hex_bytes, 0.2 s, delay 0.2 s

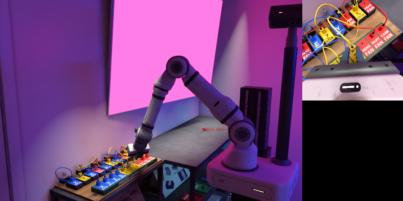R -94 572 1423, -27 76 59, 92 1 40, 18. Base. Camera 654, 0 18 98, 100 0 0

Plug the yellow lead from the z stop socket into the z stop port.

7D57F48257ED802819FFF800800800
